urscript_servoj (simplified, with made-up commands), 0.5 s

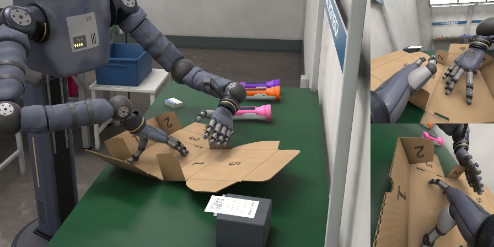R joints 44 39 -69 107 53 -51 0, 461 -51 756, 3 2 -100, 47 88 3, 96, tips 13 -38 104, 59 123 105, 4 146 109, -12 132 110, -37 122 87. L joints 36 24 -34 71 97 -64 -33, 555 55 805, -30 -59 -75, -65 70 -30, 44, tips 67 -90 69, 27 -143 97, 4 -154 102, -17 -145 97, -39 -125 83. Torso joints 648. Base. Camera 1456 -1182 1478, -57 73 -37, 79 61 -1
right: servoj([0.7649, 0.6817, -1.2075, 1.8736, 0.9313, -0.8974, -0.0042])
right: rq_move(0)
right: set_thumb([0.013, -0.038, 0.104])
right: set_index([0.059, 0.123, 0.105])
right: set_middle([0.004, 0.146, 0.109])
right: set_ring([-0.012, 0.132, 0.110])
right: set_little([-0.037, 0.122, 0.087])
left: servoj([0.6265, 0.4170, -0.5912, 1.2449, 1.6991, -1.1202, -0.5682])
left: rq_move(138)
left: set_thumb([0.067, -0.090, 0.069])
left: set_index([0.027, -0.143, 0.097])
left: set_middle([0.004, -0.154, 0.102])
left: set_ring([-0.017, -0.145, 0.097])
left: set_little([-0.039, -0.125, 0.083])
set_torso([0.648])
set_base([0.000, 0.000, 0.0000])

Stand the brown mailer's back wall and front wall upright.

right: servoj([0.7492, 0.6733, -1.2229, 1.8332, 0.9515, -0.8742, -0.0340])
right: set_thumb([0.015, -0.037, 0.107])
right: set_middle([0.002, 0.141, 0.113])
right: set_ring([-0.007, 0.123, 0.115])
left: servoj([0.6128, 0.4314, -0.6006, 1.2457, 1.8241, -1.3056, -0.9016])
left: set_thumb([0.068, -0.090, 0.069])
left: set_ring([-0.017, -0.144, 0.097])
left: set_little([-0.039, -0.126, 0.082])
set_torso([0.647])
set_base([0.000, 0.000, -0.0005])
